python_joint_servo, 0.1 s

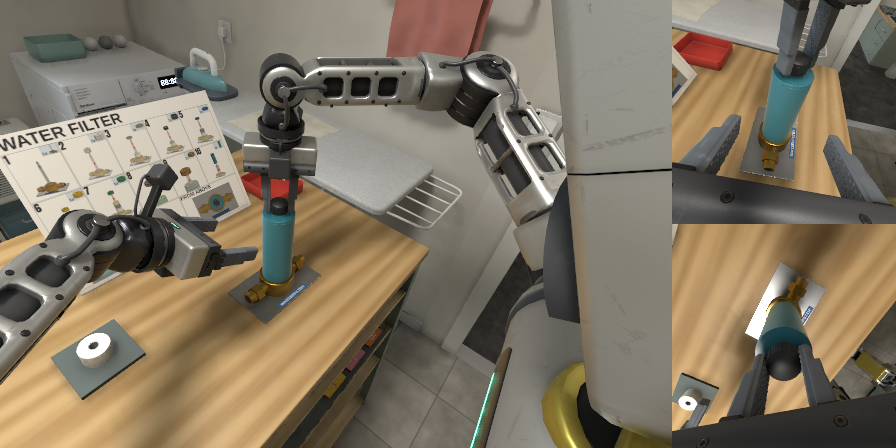R joints -60 142 64 87 -66 86 -86, 490 -209 215, -1 0 -100, -78 -62 0, 31. L joints 96 20 -102 77 -28 41 -67, 499 -100 199, -6 -86 -50, -100 7 0, 84. Torso joints 428. Base. Camera 171 179 584, 36 -69 -63, -83 -54 13
right.servo_j([-1.043, 2.479, 1.117, 1.519, -1.152, 1.495, -1.496])
right.gripper.move(0.031)
left.servo_j([1.671, 0.347, -1.789, 1.345, -0.493, 0.718, -1.173])
left.gripper.move(0.084)
torso.move(0.428)
base.move(0.000, 0.000, 0.000)

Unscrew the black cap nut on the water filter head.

right.servo_j([-1.051, 2.471, 1.130, 1.526, -1.163, 1.493, -2.014])
right.gripper.move(0.000)
left.servo_j([1.669, 0.346, -1.789, 1.345, -0.493, 0.717, -1.174])
torso.move(0.429)
